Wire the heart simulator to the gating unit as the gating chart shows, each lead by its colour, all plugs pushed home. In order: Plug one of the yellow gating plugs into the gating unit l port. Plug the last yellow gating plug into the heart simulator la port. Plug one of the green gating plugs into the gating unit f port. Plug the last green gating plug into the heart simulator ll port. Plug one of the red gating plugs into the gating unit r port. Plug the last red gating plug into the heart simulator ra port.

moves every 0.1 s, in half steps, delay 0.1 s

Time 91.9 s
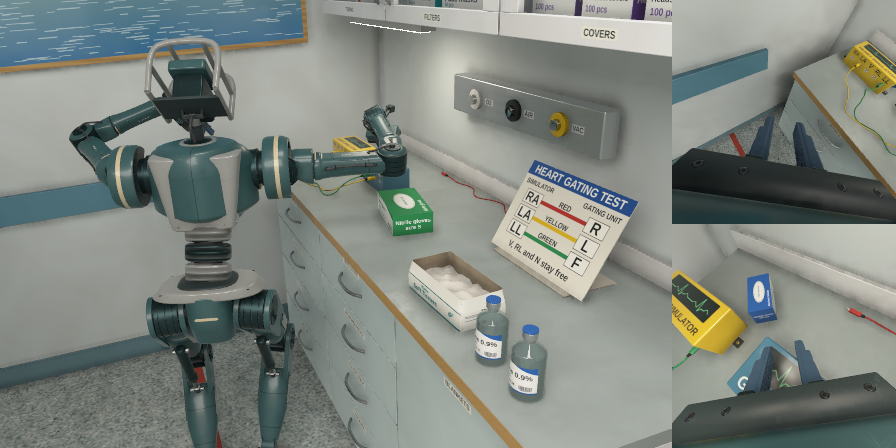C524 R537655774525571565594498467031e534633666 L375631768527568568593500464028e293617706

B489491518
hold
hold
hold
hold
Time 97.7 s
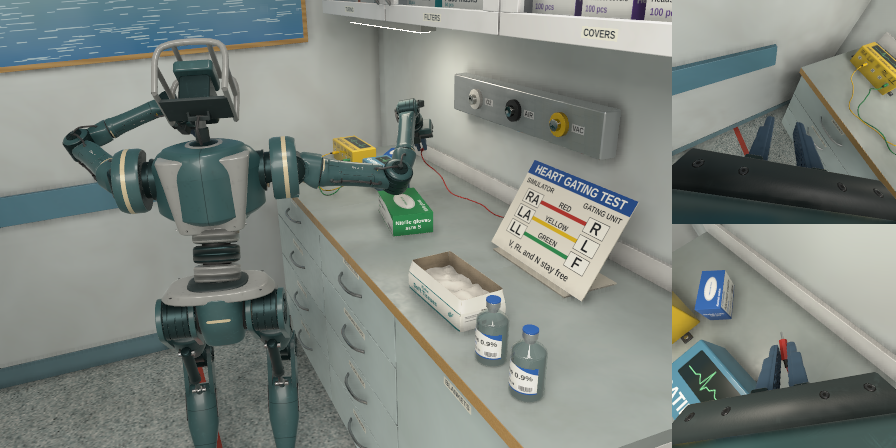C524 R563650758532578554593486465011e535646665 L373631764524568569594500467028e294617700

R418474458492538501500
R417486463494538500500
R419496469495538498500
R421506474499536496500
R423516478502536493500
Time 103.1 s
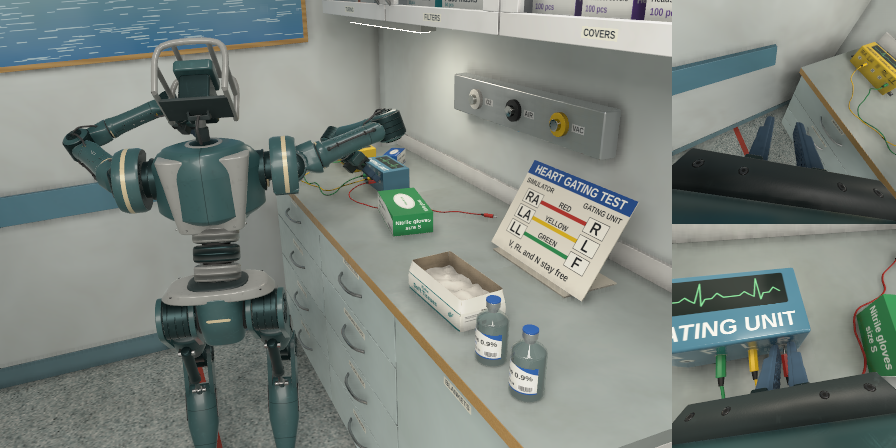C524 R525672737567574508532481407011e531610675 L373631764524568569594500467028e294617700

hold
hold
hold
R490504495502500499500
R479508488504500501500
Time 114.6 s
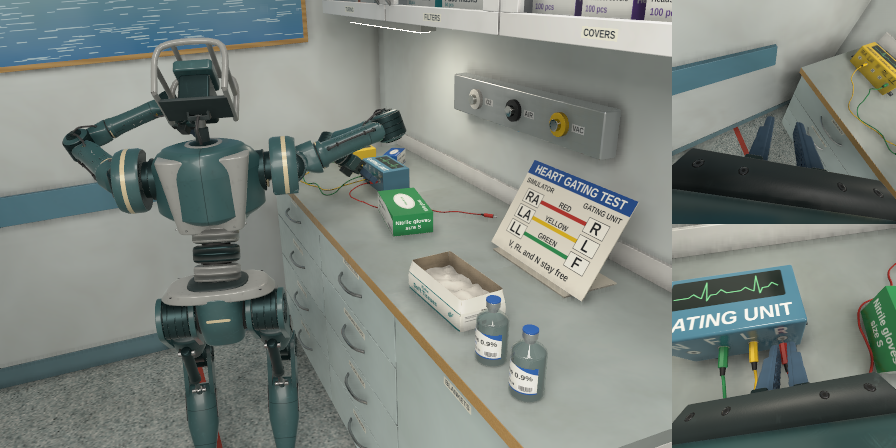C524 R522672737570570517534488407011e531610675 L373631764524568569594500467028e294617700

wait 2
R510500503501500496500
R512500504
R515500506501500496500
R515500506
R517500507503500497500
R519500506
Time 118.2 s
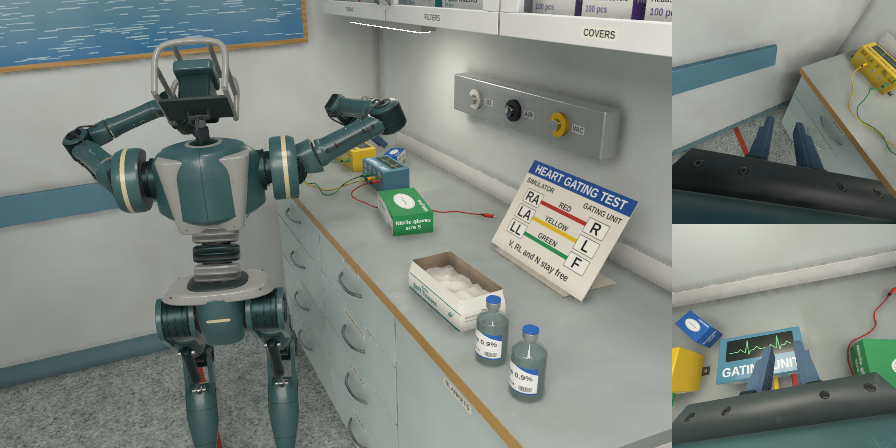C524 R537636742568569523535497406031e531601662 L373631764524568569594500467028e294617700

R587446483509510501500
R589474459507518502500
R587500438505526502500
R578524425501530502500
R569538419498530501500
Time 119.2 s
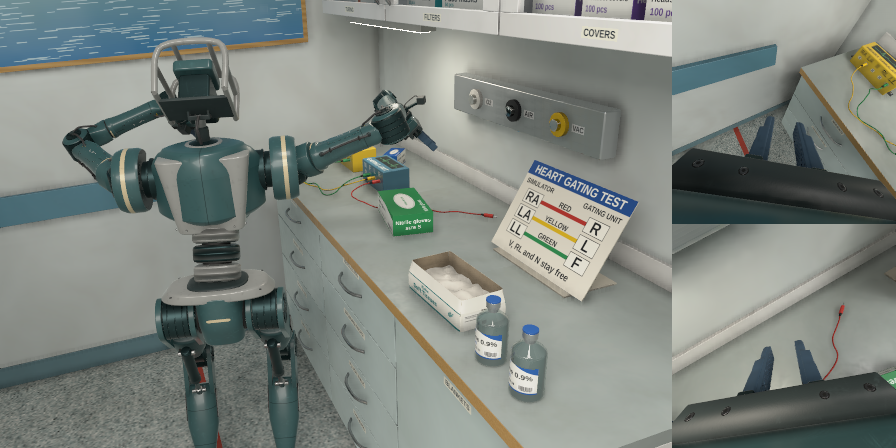C524 R575643709570571494491501400031e529601638 L373631764524568569594500467028e294617700

R560548416500530500500
R558546417498530501500
R558544417498530501500
R558546417499530503500
R558546417499532503500
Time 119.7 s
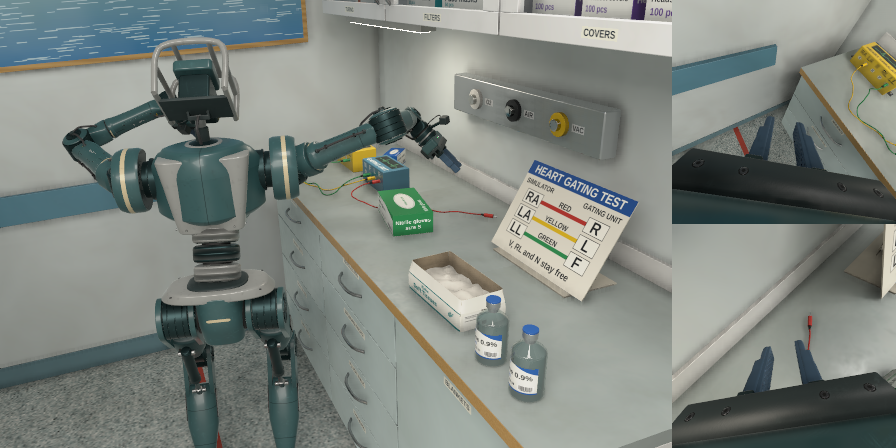C524 R589654690566571477467501406031e527600633 L373631764524568569594500467028e294617700

R557548419498530501500
R551550427498528501500
R537554447500520500500
R521558469500510500500
R509552489e509520508
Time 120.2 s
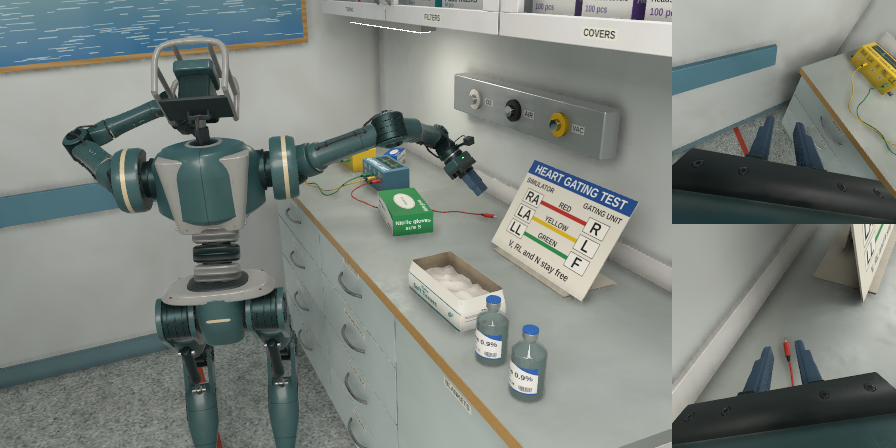C524 R602668672558572462446499416031e529604635 L373631764524568569594500467028e294617700

R503542497e508520506
R498524501500500500500
hold
hold
R500500500
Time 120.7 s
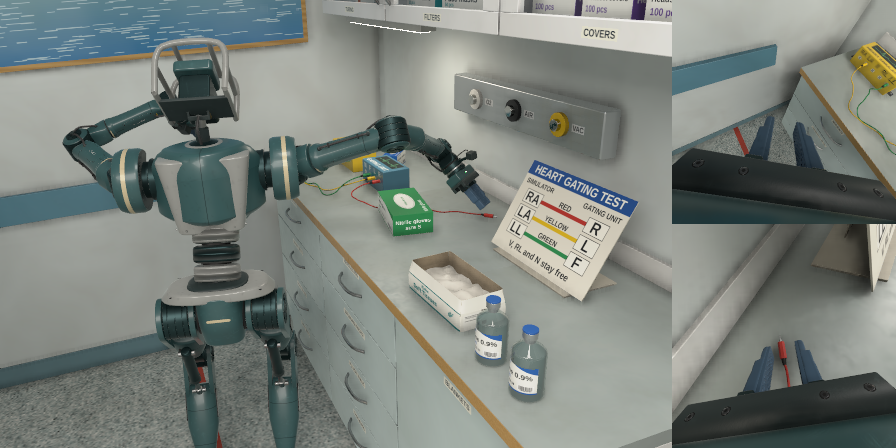C524 R602675671558572462446499416031e530606636 L373631764524568569594500467028e294617700

hold
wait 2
R505512502500502500500
R510524505500504500500
R510528505
R506524500497502499500
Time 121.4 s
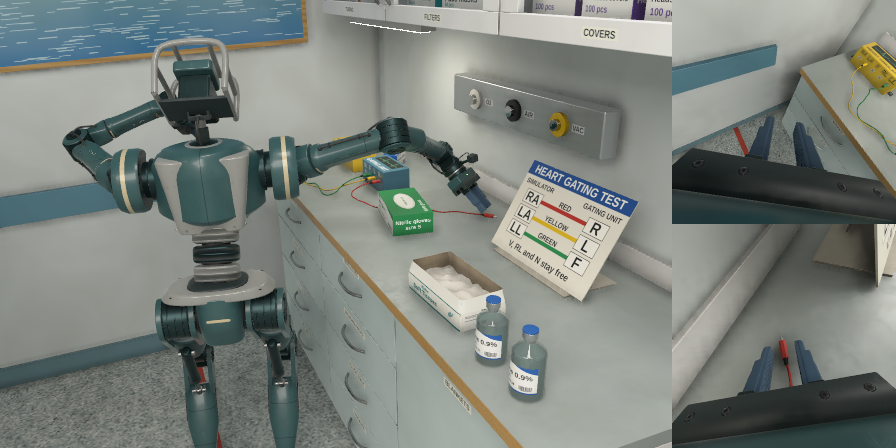C524 R604679672557572461444499417031e532608638 L373631764524568569594500467028e294617700

R502520499
R500518500
R500512500
R500506500
hold
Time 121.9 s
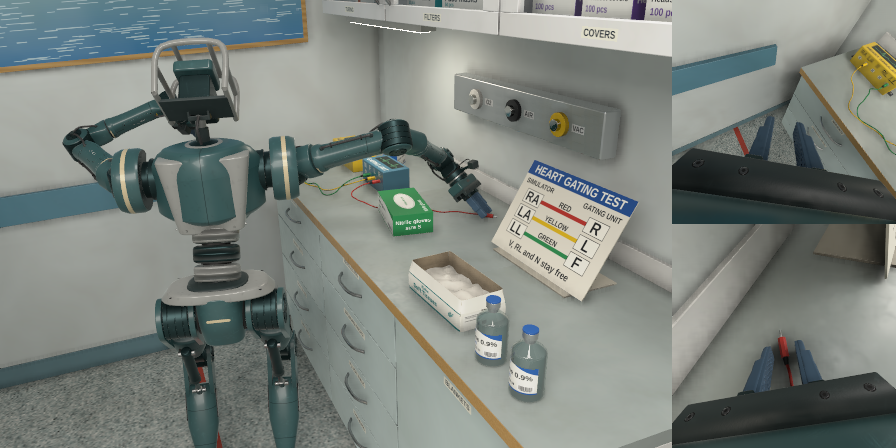C524 R604683672558571460444499417031e532610640 L373631764524568569594500467028e294617700

R500502500500500500469
hold
hold
hold
hold
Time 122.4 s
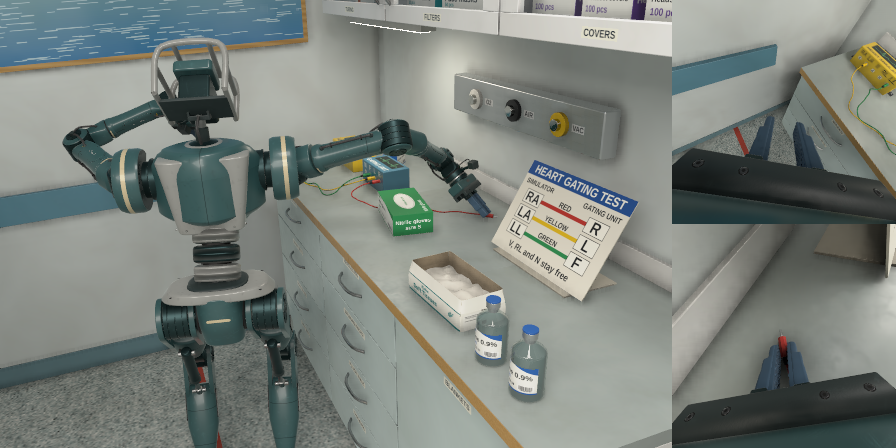C524 R604683672558571460444499417011e533610640 L373631764524568569594500467028e294617700

hold
R500498500
R500480500
R499458503
R496434506503500501500
R487420513503498501500
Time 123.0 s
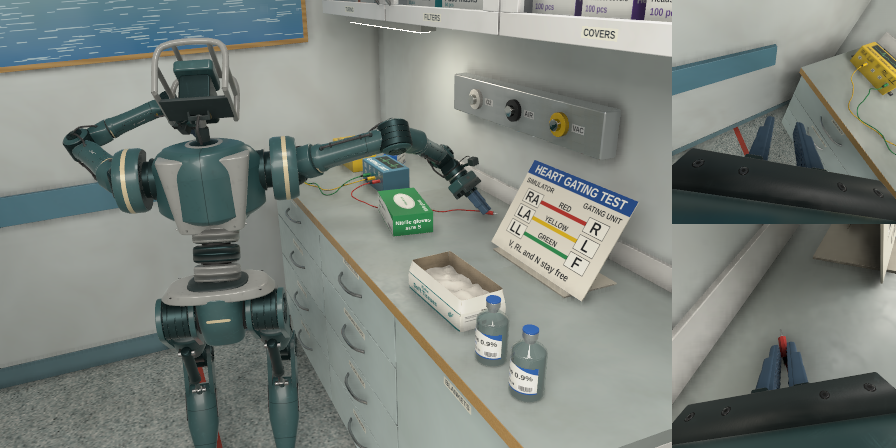C524 R604677672557571460444499417010e531607638 L373631764524568569594500467028e294617700

R467422526503492501500
R442436539504488501500
R426452549506484500500e484482472
R419462553506484500500e488488477
R416468556506482500500e490490482
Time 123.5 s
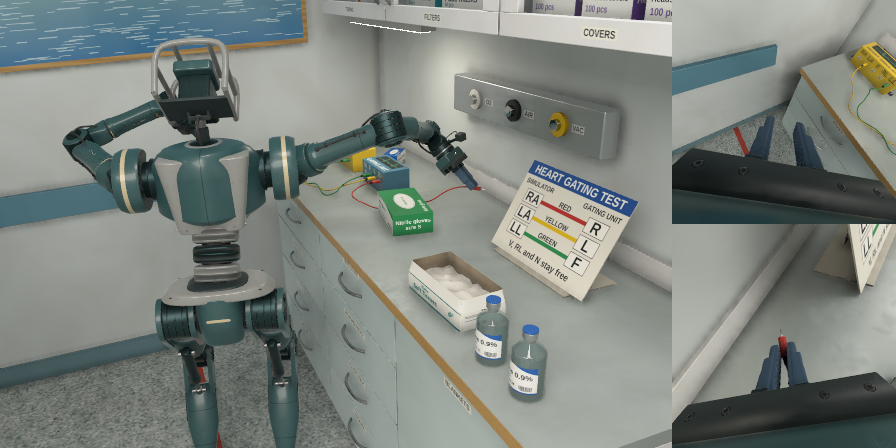C524 R591660681561573469452502412010e527601632 L373631764524568569594500467028e294617700

R414468557509482501500e492490488
R413468555509482501500e496496493
R413468555507482502500
R412470558507482502500
R412470558507482502500
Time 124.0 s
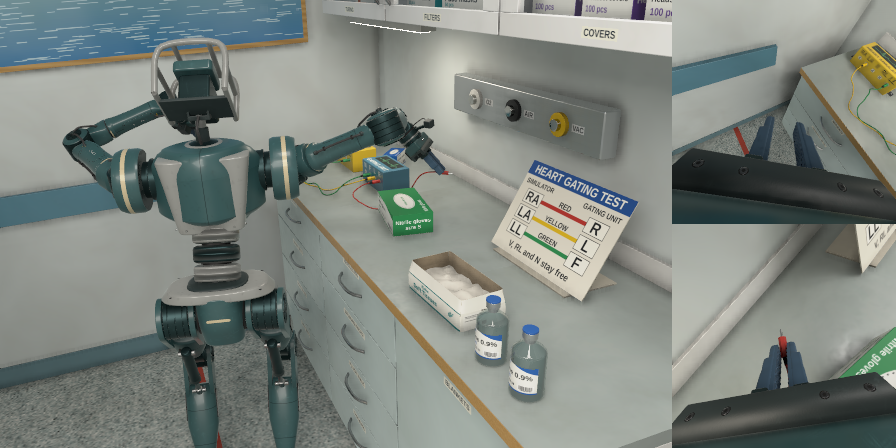C524 R569651695565575484467508406010e526600631 L373631764524568569594500467028e294617700

R414468557509482501500
R416468556507482502500
R421472553507482502500e507494532
R431476545507484502500e500484532
R447480535505488502500e496478525
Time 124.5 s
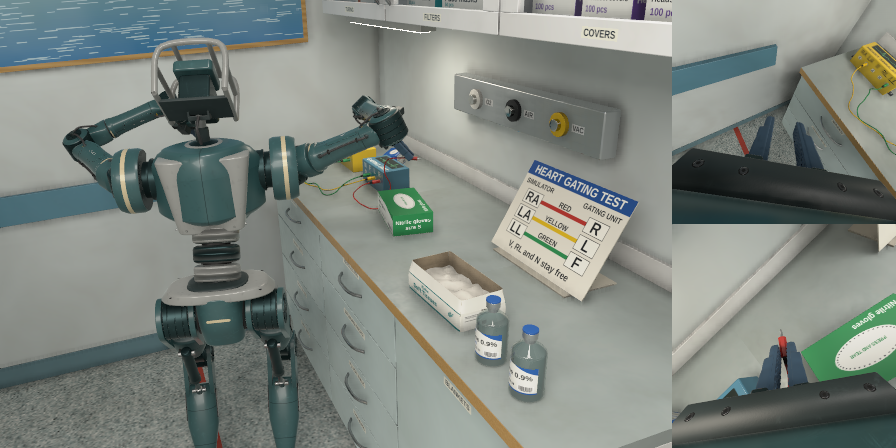C524 R545642710566576500484514402010e528599637 L373631764524568569594500467028e294617700

R462488526503492501500e493476517
R479494513e492480509
R493498504
hold
hold
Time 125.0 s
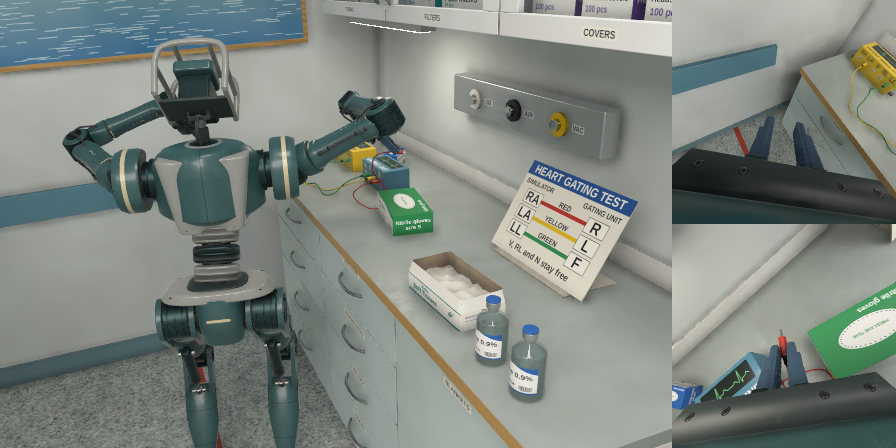C524 R540641713565576503487515402010e527595640 L373631764524568569594500467028e294617700

hold
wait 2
B503501502
B511503506
B522507513
R499500503500500500500 B535510520
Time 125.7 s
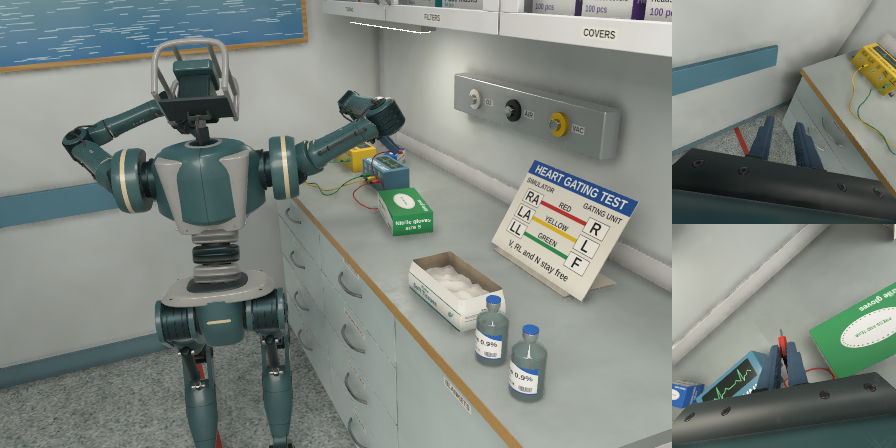C524 R539641717565576504488516402010e525595646 L371631766524568570595500468028e291617702

B546514527
B554516532
B559519535
B563520537
B565520538
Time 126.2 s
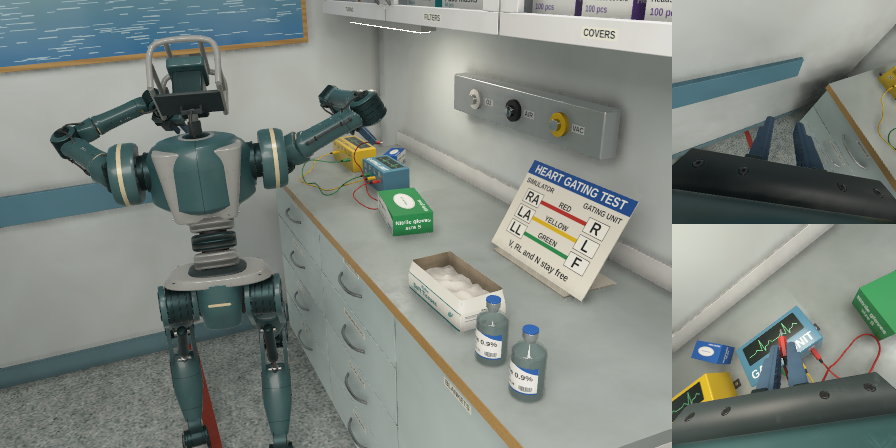C524 R518641756564576511499516401010e511595686 L346631787516568571598500478028e272617715

B563519537
B559518535
B553517531
B545514527
B534510521
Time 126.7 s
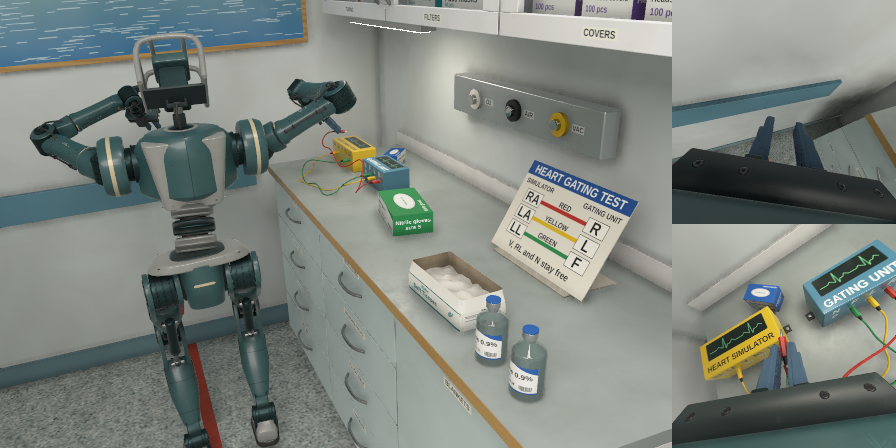C524 R489641799562576519511515402010e492595727 L314631808507568573600500490028e251617727

B523506514
B511503506
hold
hold
hold
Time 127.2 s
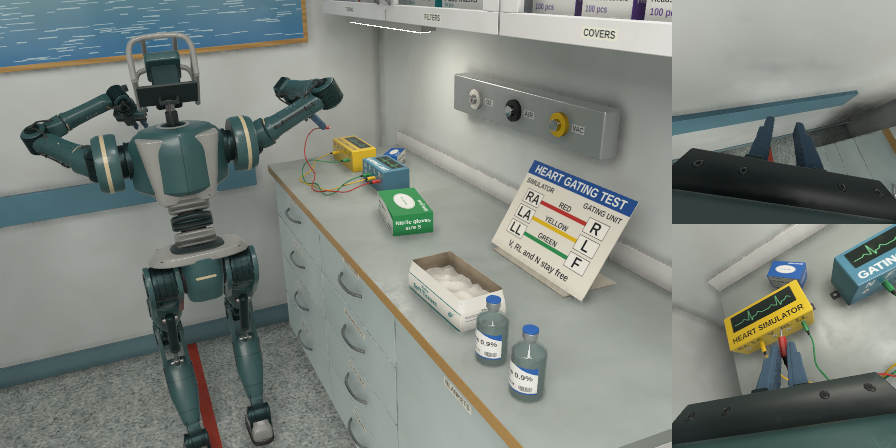C524 R480641809561576521514516402010e487595735 L305631813505568573600500494028e246617729

hold
hold
hold
hold
R501516515500496500500
R502534531502492499500
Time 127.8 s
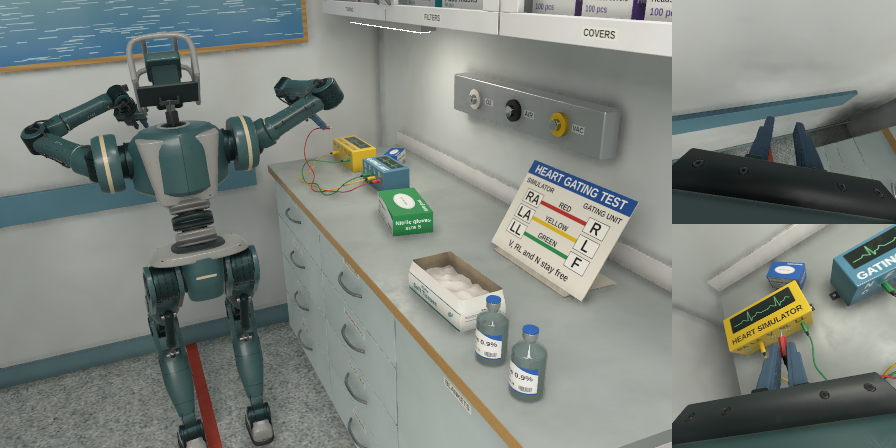C524 R480641810561576521514516402010e487596736 L305631813505568573600500494028e246617729

R502556550501488497500
R501566565502484495500
R492564581502482493500
R483552586500482494500
R480534566498488494500
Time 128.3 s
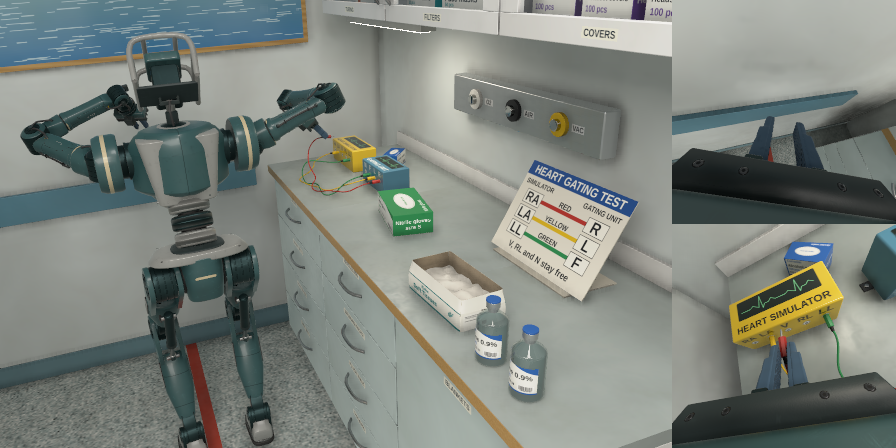C524 R479655826561574529527516405010e489606751 L305631813505568573600500494028e246617729

R485518541499494496500
R488506525499496496500
R487506524499498496500
R488508525499498496500
R489508525499498496500e495544529
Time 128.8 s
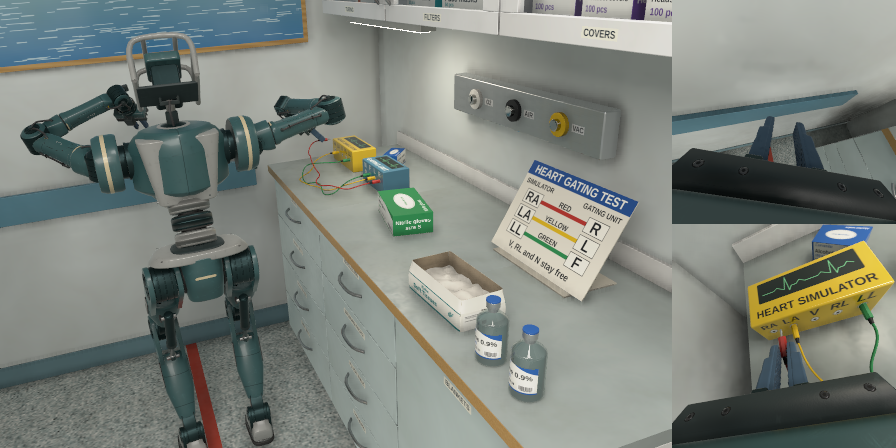C524 R476659836562572531532513406010e489619761 L305631813505568573600500494028e246617729

R493516522e495522521
R501534521e493498515
R507548519
R510548516
R508536510500498500500
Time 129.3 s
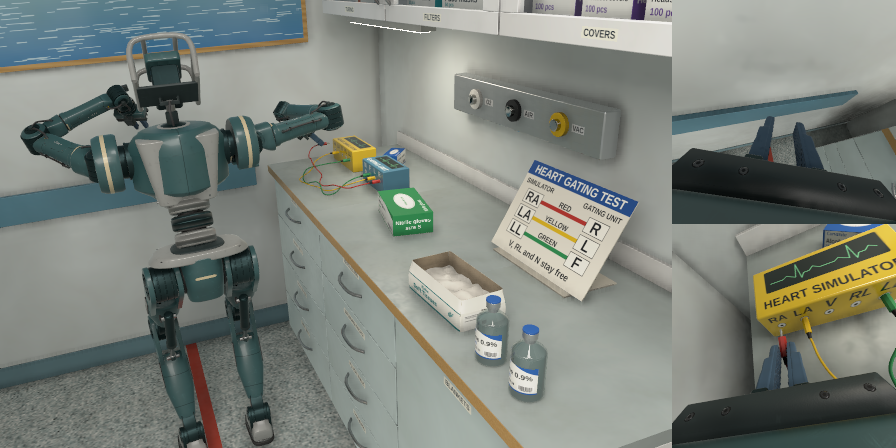C524 R476667841563571531533512406010e487621765 L305631813504568573600500494028e246617729

hold
R502506499
hold
hold
hold
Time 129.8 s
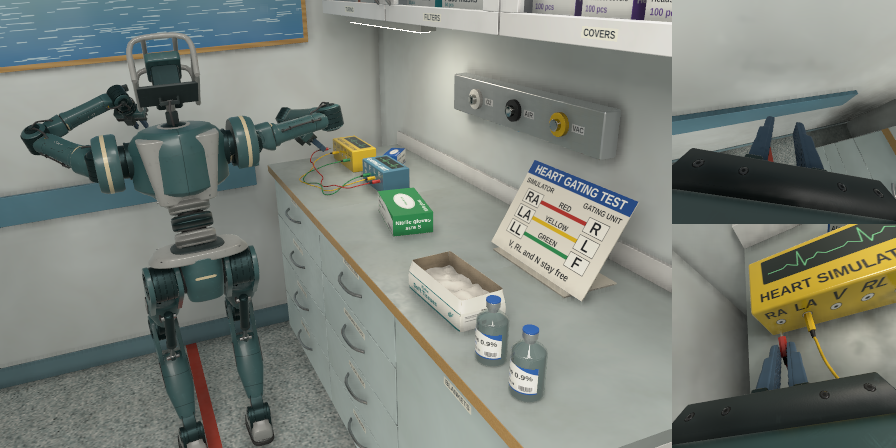C524 R477671842563571531534512407010e487622765 L305631813505568573600500494028e246617729

hold
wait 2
R503502501
R507506502
R511508502
R512506504
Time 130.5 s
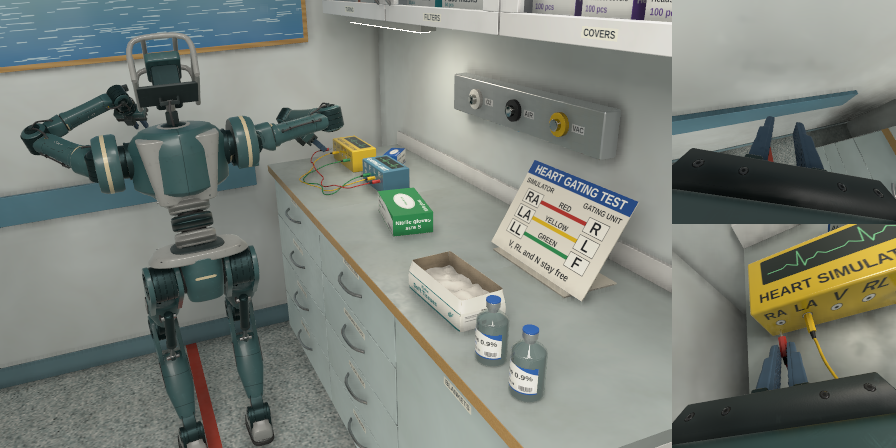C524 R478672842563571531534511406010e487623765 L305631813505568573600500494028e246617729

R512504504501502497500e500496500
R510502503e498484501
R510500503e499484498
R512500504e499486498
R512500504e499490498
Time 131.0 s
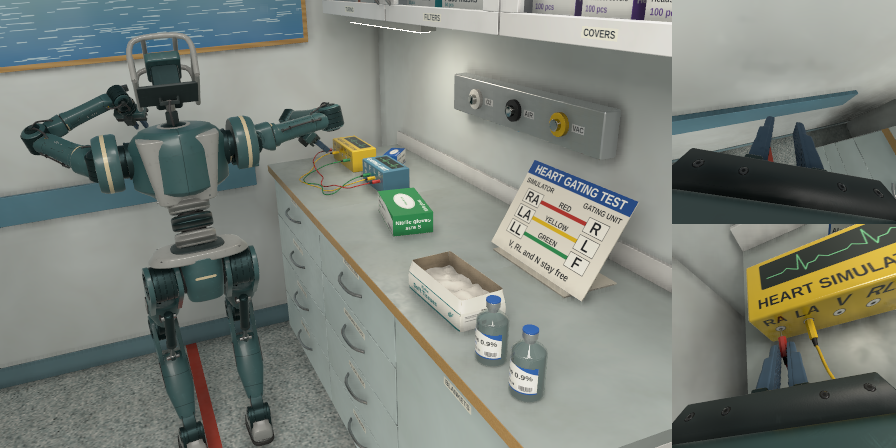C524 R481672843564571531533512406010e487621765 L305631813505568573600500494028e246617729

R511500502
R508498504
R505498502500500500500
R505500502
R505500502
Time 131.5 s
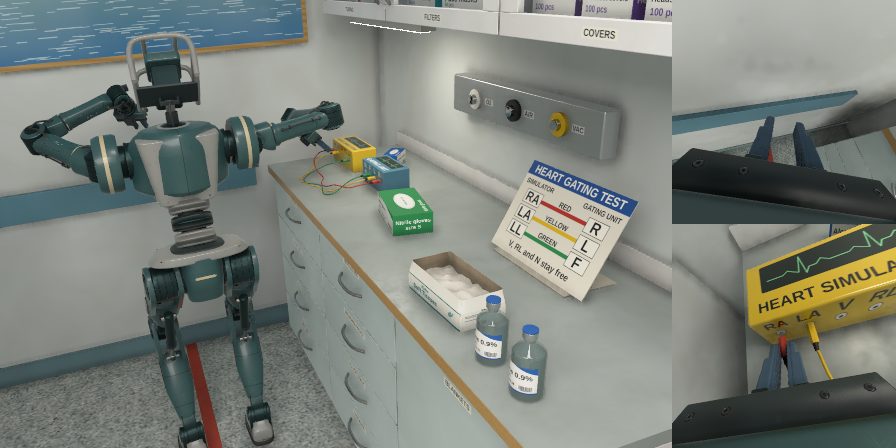C524 R481672843563571531533511406010e487621764 L305631813505568573600500494028e246617729

hold
hold
hold
R505500502
R510500503501500497500
R512500504
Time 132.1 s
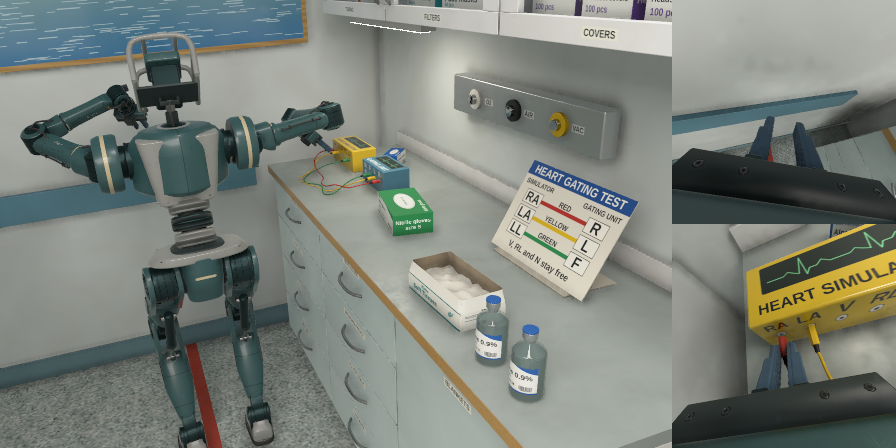C524 R482672844563571531533511406010e487621764 L305631813505568573600500494028e246617729

R515500506
R517500507
R520500508501500496500
hold
hold
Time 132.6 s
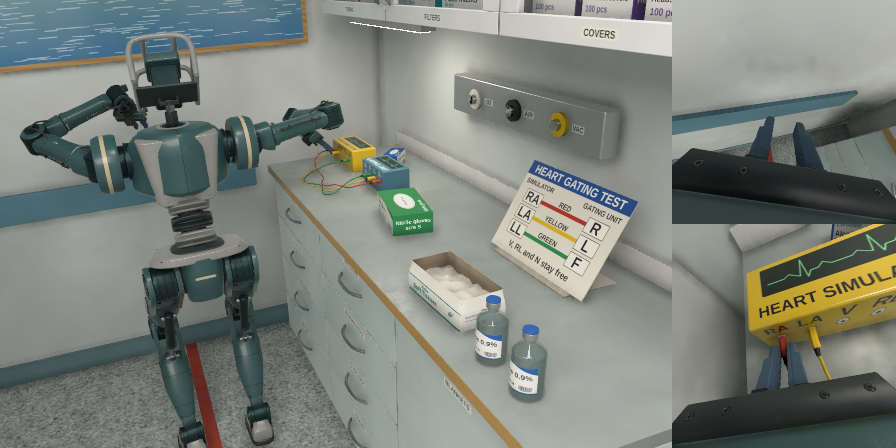C524 R484672844563571531533511406010e487620764 L305631813505568573600500494028e246617729

hold
R508498504
R503498503502502499500
R500498500
R497498499501500502500
hold
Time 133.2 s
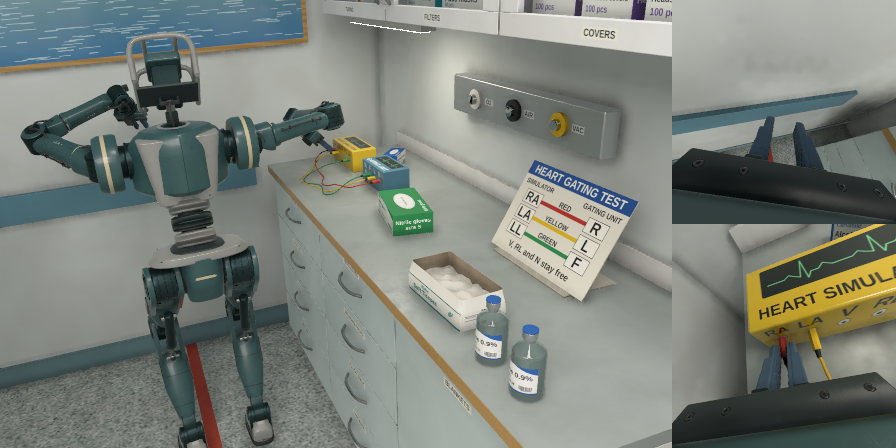C524 R484672844564571531533511406010e488620764 L305631813505568573600500494028e246617729

hold
hold
R497498499500500500517
hold
hold
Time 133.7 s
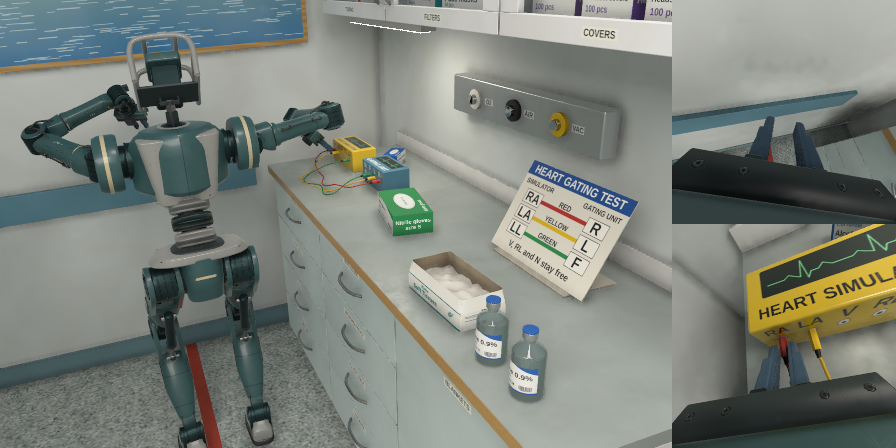C524 R483672844563571531533512406026e488620764 L305631813505568573600500494028e246617729

hold
hold
hold
R497492499
R494476496
R490456491
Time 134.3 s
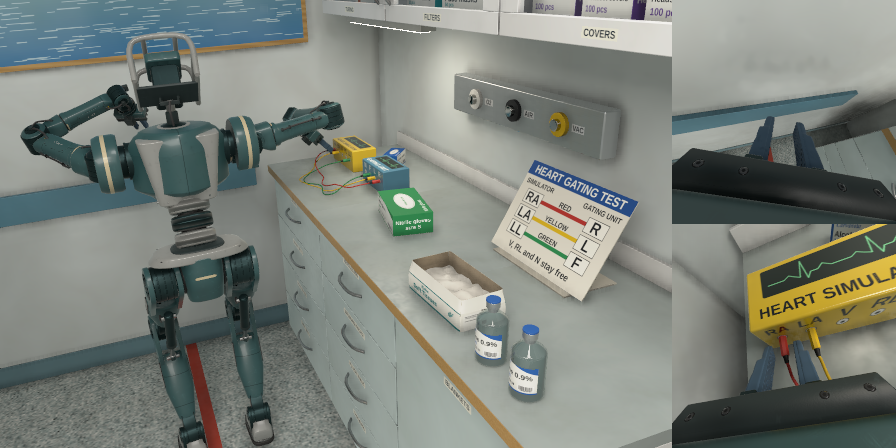C524 R483670844563571531533511406027e487619764 L305631813505568573600500494028e246617729

R485444488
R481438488
R474436486500496500500
R463430485503492501500
R449428482505488502500
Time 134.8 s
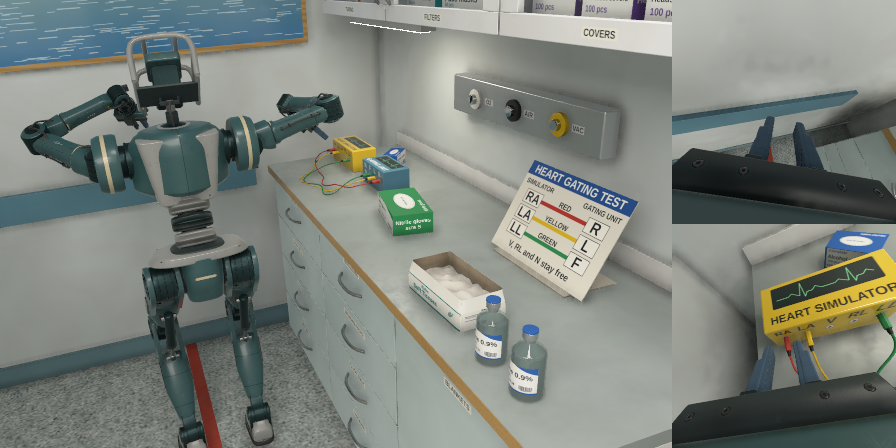C524 R475652840561571534537513408027e487612761 L305631813505568573600500494028e246617729

R439428483505484502500
R435428482503482503500
R432428481504480505503
R432428481506480504500
R437432484506482504500
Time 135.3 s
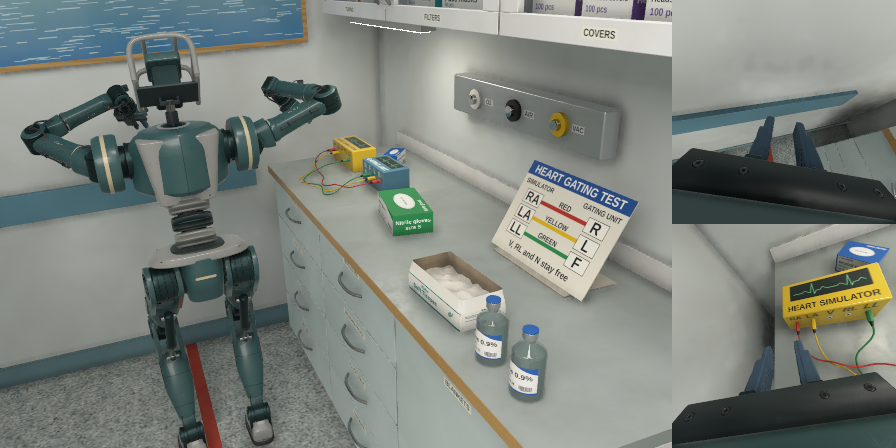C524 R460635835553571546550518415030e485603759 L305631813504568573600500494028e246617729

R442440486503484503500
R454452488503488503500
R465462491503490503500
R479476495
hold
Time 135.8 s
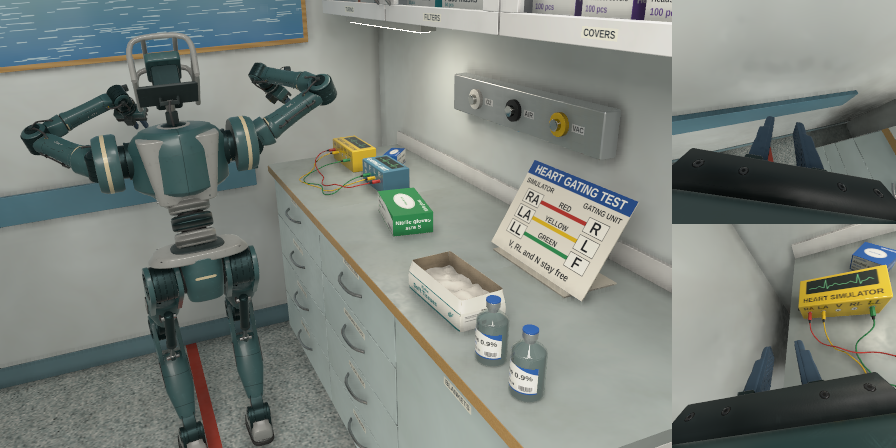C524 R449623832546571553558522421030e482595757 L305631813505568573600500494028e246617729

hold
hold
R500500500500498500500
R500500500
R500500500500500500500
hold
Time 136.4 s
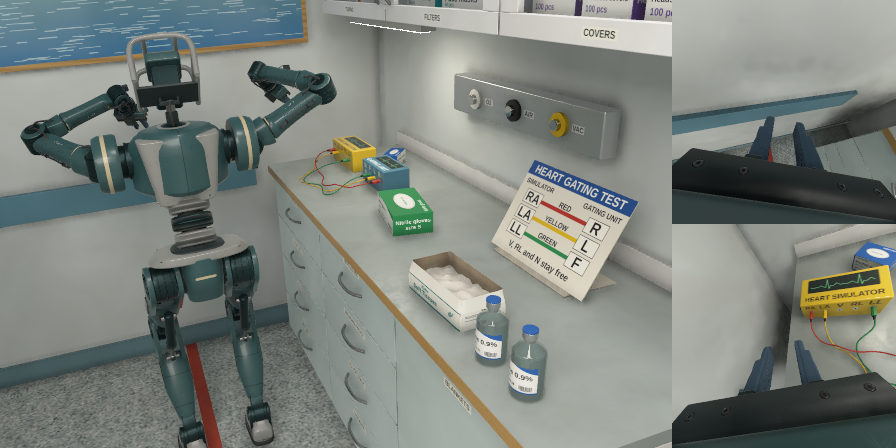C524 R449623832546571554558522422030e482595757 L305631813505568573600500494028e246617729

hold
hold
hold
hold
hold
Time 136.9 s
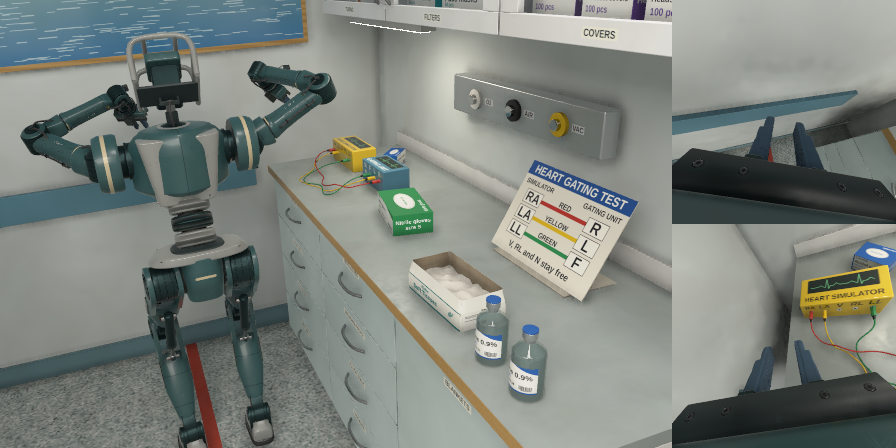C524 R449623832546571554558522422030e482595757 L305631813505568573600500494028e246617729

hold
hold
hold
hold
hold
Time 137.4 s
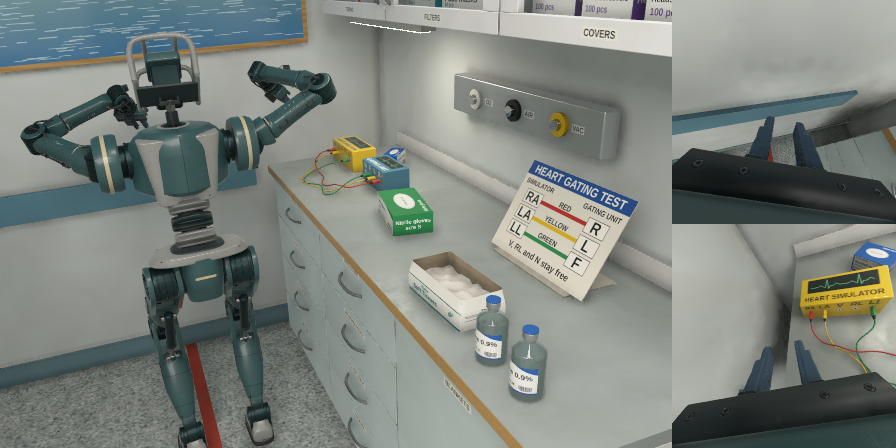C524 R449623832546571554558522422030e482595757 L305631813505568573600500494028e246617729

done
